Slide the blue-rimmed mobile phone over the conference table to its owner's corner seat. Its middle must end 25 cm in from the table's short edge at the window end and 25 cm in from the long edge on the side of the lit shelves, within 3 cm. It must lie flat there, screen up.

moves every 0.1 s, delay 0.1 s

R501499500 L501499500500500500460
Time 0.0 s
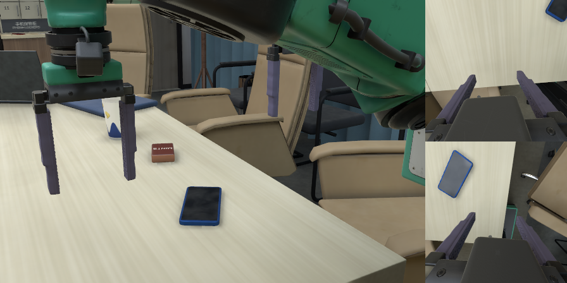C518 R536548442500600500589500545080e608493447 L462553373500600500589500545080e500491309

L504500506500500500460
L509503515500500500460
R502500499 L514506525500500500460
L517508534
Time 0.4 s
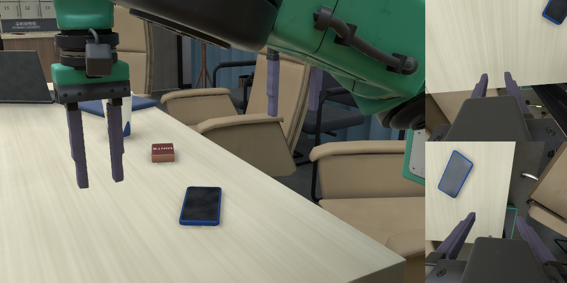C518 R536548442500600500589500545080e608493447 L465554380500600500589500545002e497493312

L520510540
R501499500 L522512543
L523514545
L522516545
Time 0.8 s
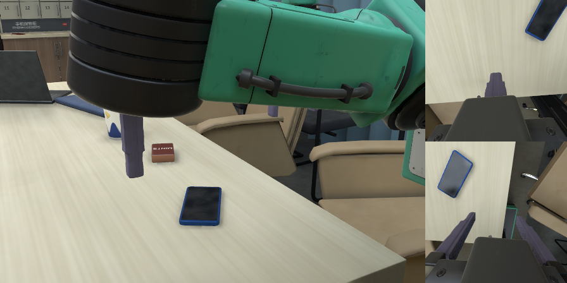C518 R536548442500600500589500545080e608493447 L474560398501600499589500545000e486510325

L522518544
L523520544e497542547
L523522543e499521542
L522524542e501512539
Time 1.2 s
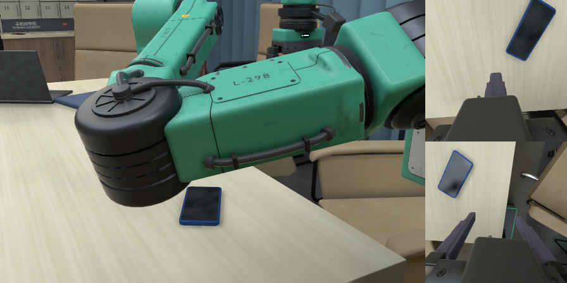C518 R536548442500600500589500545080e608493447 L484570419501600499589500546000e483529345

L521527541e504512536
L519530539e507513534
L517530534
L514528527
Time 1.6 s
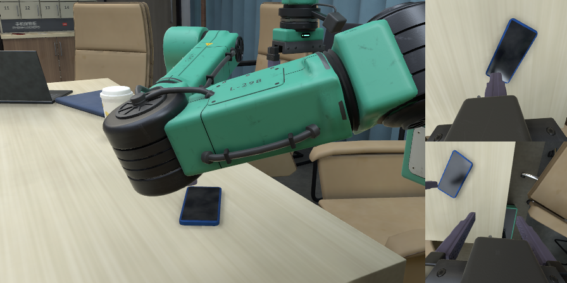C518 R536548442500600500589500545080e608493447 L491581433501600499589500545000e486535360

L511523519
L507517512
L504510507501500501500
hold
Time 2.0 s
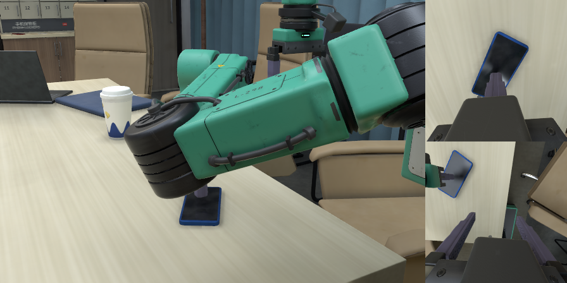C518 R536548442500600500589500545080e608493447 L494589439500600499589500545000e489538366

hold
hold
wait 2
L501498499
L502498498
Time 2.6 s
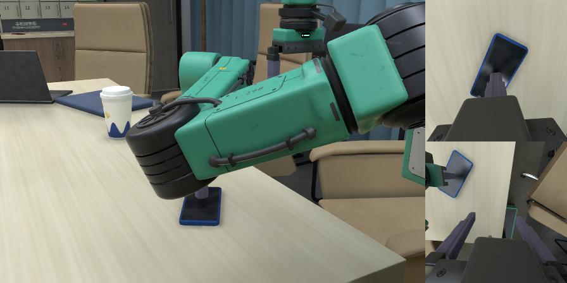C518 R536548442500600500589500545080e608493447 L494589439500600500589500545000e489538365

hold
hold
L501500500
L501505500
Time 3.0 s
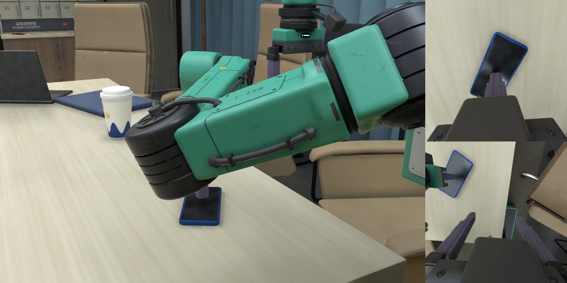C518 R536548442500600500589500545080e608493447 L494589439500600500589500545000e489538365

L501510499
L501510499
L501506499
L500504496
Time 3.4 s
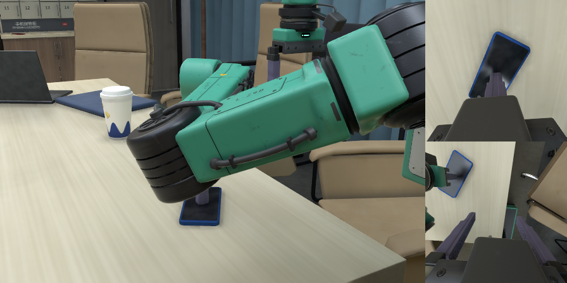C518 R536548442500600500589500545080e608493447 L494592439500600500589500546000e489539365

L499504491
L497504484
L495504479
L494504474
